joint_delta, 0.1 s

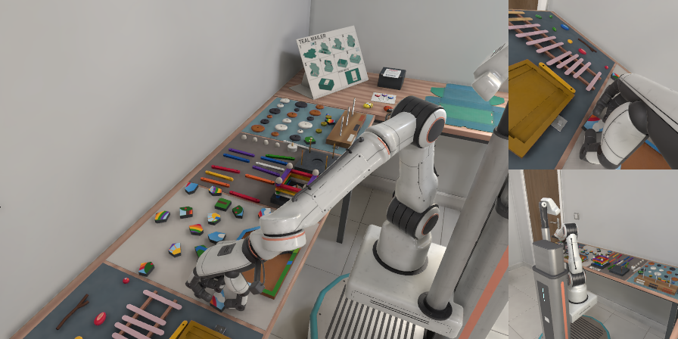R joints -63 12 101 -55 55 64, 428 507 7, 3 7 -100, 99 14 4, 17, tips 24 39 154, 25 92 156, 9 62 102, -14 57 91, -30 56 82. Torso joints 255. Camera 87 960 787, 38 -73 -57, -89 -46 -1

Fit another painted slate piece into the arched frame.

R500499499501501498485t501512496i502489496m500500495r500500496l501501496
